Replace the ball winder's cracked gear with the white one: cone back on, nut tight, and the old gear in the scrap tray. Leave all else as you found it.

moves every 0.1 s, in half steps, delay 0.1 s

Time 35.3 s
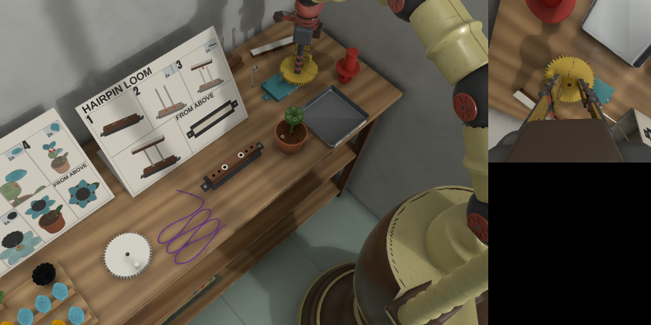C561 R549769491500600499464499407036e584636414

R500496498500570500500
R502496499500526500500
hold
hold
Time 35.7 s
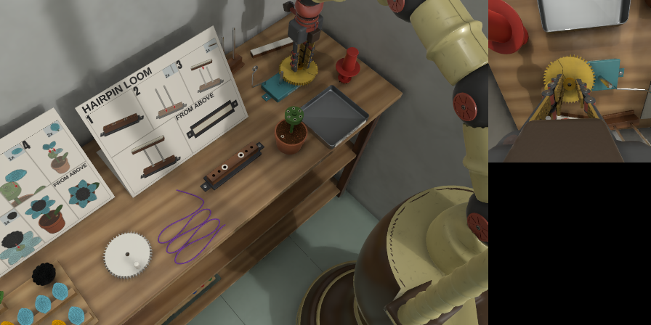C561 R549769491500600499421500439026e584636414

R500496498
R500496498500492500500
R500496498500450500490
R502496499500406502500
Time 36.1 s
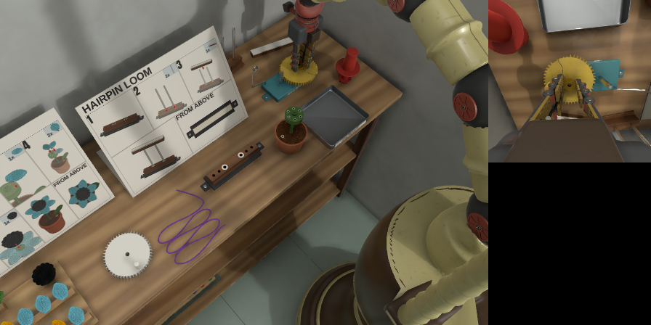C561 R549769491500600499425500434025e584636414

R502496499500384502500
R503496497500380502500
R503496497500380502500
R503496497500380502500
